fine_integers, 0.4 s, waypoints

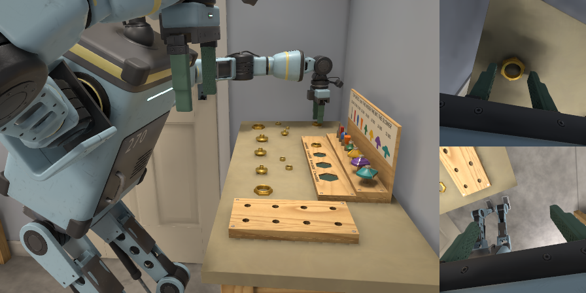R 349 -275 301, 1 -1 -100, 0 -100 1, 110. L 543 634 29, 0 0 -100, 28 -96 0, 49. Base. Camera 509 -751 396, -25 91 -33, 97 25 -4
34870,-27467,30114,31362,12,101,11000,54264,63358,2905,-31075,-4499,25,4918,0,0,0

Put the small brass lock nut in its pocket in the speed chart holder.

34872,-27507,30101,31362,11,103,11000,54206,63337,1796,-31068,-4550,22,4918,-2,-22,0
